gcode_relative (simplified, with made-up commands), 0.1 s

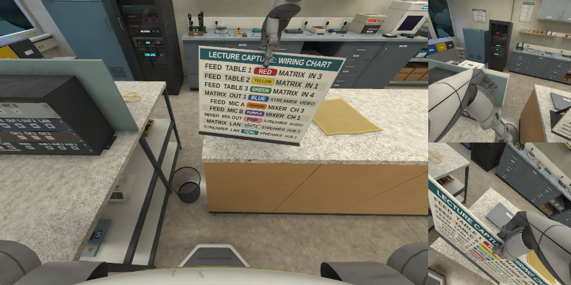R 614 -157 1248, -29 1 -96, 96 -2 -29, 0, tips 17 42 134, 24 58 136, 7 58 135, -12 55 132. L 417 424 1367, 32 -56 -77, -86 -50 1, 74, tips 9 10 133, 17 -112 134, 6 -47 80, -11 -43 72. Base. Head 0 48. Camera 134 3 1410, 67 0 -74, 0 -100 0

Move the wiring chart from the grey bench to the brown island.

T1 G91 G1 X-1.3 Y-8.8 Z-10.6 A0.0 B-0.1 C0.7 S0.0
T1 M100 (thumb) 0.0 -0.1 -0.9
T1 M100 (ring) 0.6 -1.1 -0.8
T2 G91 G1 X0.0 Y-0.4 Z0.1 A0.0 B0.0 C0.0 S73.8
